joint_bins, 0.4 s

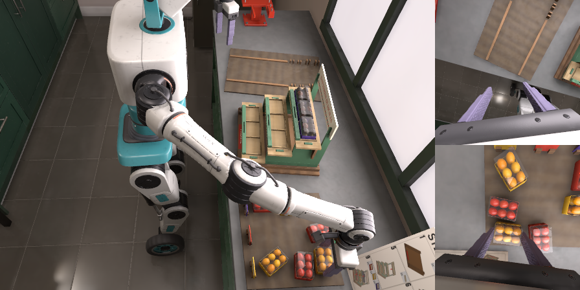R joints 85 53 -108 38 -74 74 -6, 520 -581 861, 0 0 -100, 19 98 0, 73. L joints 91 82 -77 127 99 -101 66, 330 350 1029, 0 0 -100, 34 -94 0, 86. Torso joints 397. Base. Camera 117 -841 1816, 11 60 -79, 99 -13 4

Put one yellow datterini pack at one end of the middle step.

146 131 106 137 138 129 132 142 130 128 129 127 130 126 128 172 125 128 128 128
